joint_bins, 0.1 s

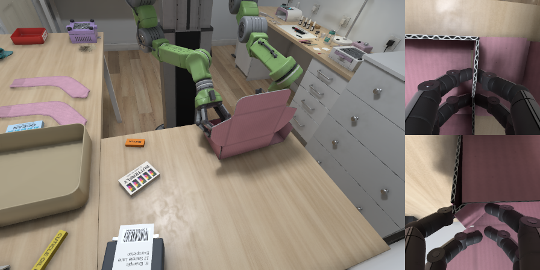R joints -22 -27 32 96 -2 -64 -48, 534 -82 74, 77 3 -64, -3 100 1, 28, tips 19 -20 146, 18 24 147, -18 24 146, -18 5 136. L joints -10 -2 58 37 41 -119 -38, 524 120 27, -5 0 -100, -4 100 0, 0, tips 18 7 146, 18 -5 146, -18 -6 141, -18 8 141. Torso joints 740. Base. Camera 972 -338 566, -63 30 -71, 35 93 8

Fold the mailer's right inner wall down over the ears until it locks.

128 128 127 127 127 130 128 23 128 128 128 128 128 128 128 128 128 128 128 128 128 128 128 128 128 128 128 0 128 128 128 128 128 128 128 128 128 128 128 128 128 128 128 128
